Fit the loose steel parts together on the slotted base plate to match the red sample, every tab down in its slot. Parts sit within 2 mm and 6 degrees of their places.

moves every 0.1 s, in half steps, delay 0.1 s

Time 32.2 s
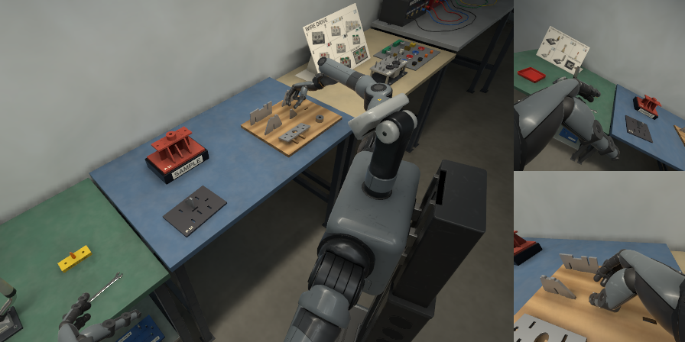C544 R532717581451574455432499573024t517526624i525567625m506567625r487540566e600665504 L417661319528550582596490473096t517513622i529394623m506393625r482393621e494692278

hold
R501506502502500499500
R504512502502502499500
R504522502e504516499
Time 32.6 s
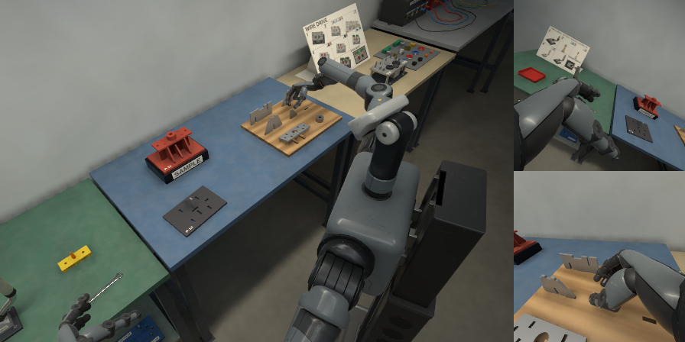C544 R532718581451575455432499573024t517526624i525567625m506567625r487540566e600665504 L417661319528550582596490473096t517513622i529394623m506393625r482393621e493692278

R503528501e502522499
R501534502
R501532502t500504500i500496500m500497500
R500526500t500506500i499494500m500495500
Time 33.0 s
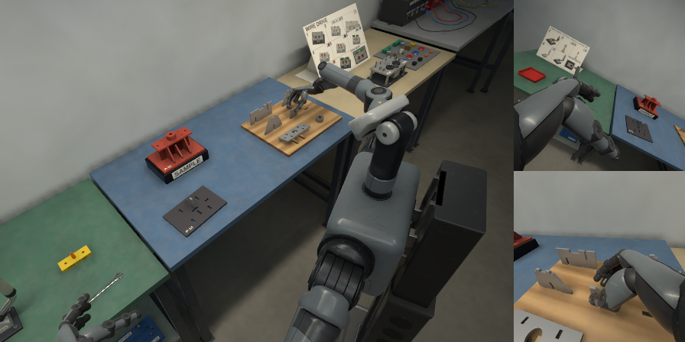C544 R533723581451575456432499573024t517526624i525567625m506567625r487540566e600669504 L417661319528550582596490473096t517513622i529394623m506393625r482393621e493692278

R500518500t500506500i499494500m500495500
R499508498t500505500i499494500m500495500
Rt500505500i499494500m500495500
Rt500505500i499494500m500495500
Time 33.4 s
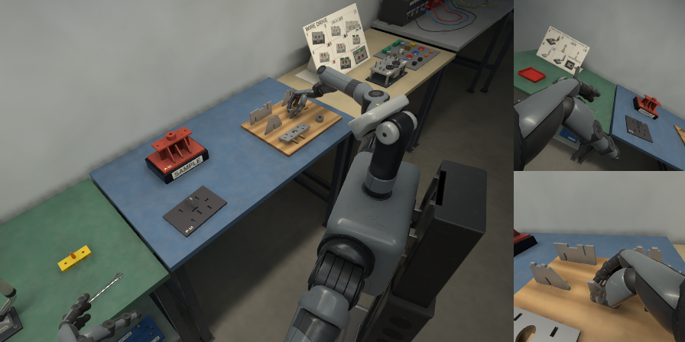C544 R533728581451575456432499573012t517532624i525560625m506561625r487540566e599672504 L417661319528550582596490473096t517513622i529394623m506393625r482393621e493692278

Rt500505500i499493500m500495500
Rm500495500
Rt500500499i500498499m500495500
Rt501510497i499492497m500497498
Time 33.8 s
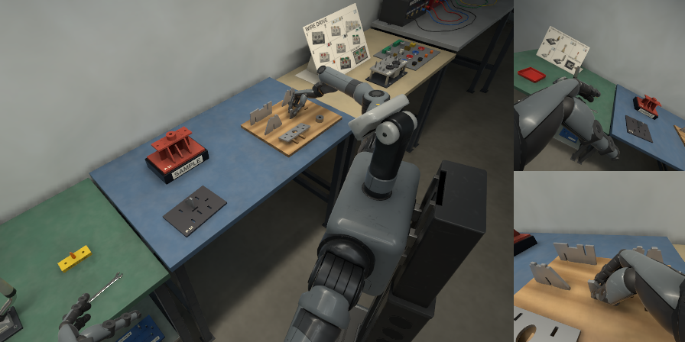C544 R533727581451575456432499573003t517536624i524555626m506556625r487540566e599672504 L417661319528550582596490473096t517513622i529394623m506393625r482393621e493692278

Rt503526489i499486494m500491494r500500498
Rt505539480i498480490m500485490r500500497
Rt506541478i498478489m500483490
R501496502t507539478m500483490r500500497
